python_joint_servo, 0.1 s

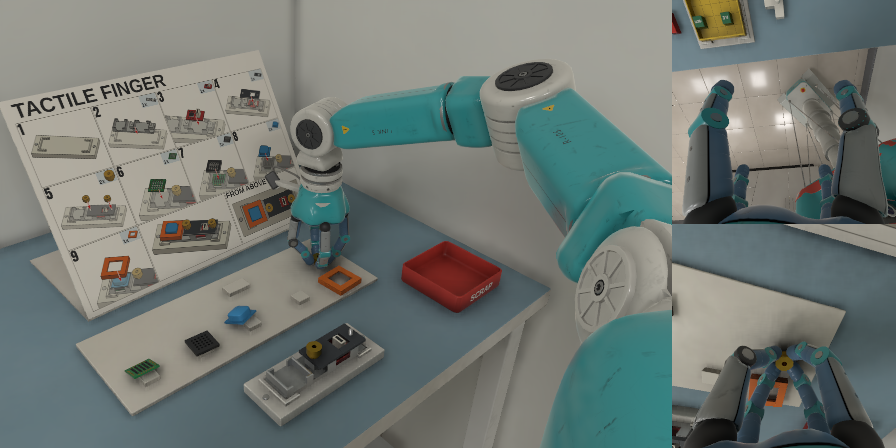R joints 17 94 -38 66 -77 71 -44, 321 -725 20, 0 0 -100, -93 -36 0, 12, tips 0 -13 123, 13 0 123, 0 13 123, -12 0 123. L joints 106 18 -66 74 -77 100 -9, 416 -50 260, 0 0 -100, 0 -100 0, 126, tips 0 73 123, 73 0 123, 0 -73 123, -73 0 123. Torso joints 472. Camera 208 36 536, 10 -85 -51, -99 -14 4
right.servo_j([0.292, 1.632, -0.659, 1.156, -1.338, 1.237, -0.762])
right.gripper.move(0.012)
right.move_thumb(0.000, -0.013, 0.123)
right.move_index(0.013, 0.000, 0.123)
right.move_middle(0.000, 0.013, 0.123)
right.move_ring(-0.012, 0.000, 0.123)
left.servo_j([1.856, 0.314, -1.150, 1.300, -1.346, 1.747, -0.163])
left.gripper.move(0.126)
left.move_thumb(0.000, 0.073, 0.123)
left.move_index(0.073, 0.000, 0.123)
left.move_middle(0.000, -0.073, 0.123)
left.move_ring(-0.073, 0.000, 0.123)
torso.move(0.472)

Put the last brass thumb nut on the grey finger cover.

right.servo_j([0.291, 1.667, -0.649, 1.177, -1.318, 1.256, -0.766])
right.gripper.move(0.001)
right.move_thumb(0.000, -0.001, 0.117)
right.move_index(-0.004, 0.000, 0.114)
right.move_middle(0.000, -0.003, 0.114)
right.move_ring(0.004, 0.000, 0.114)
left.servo_j([1.856, 0.316, -1.150, 1.303, -1.345, 1.747, -0.162])
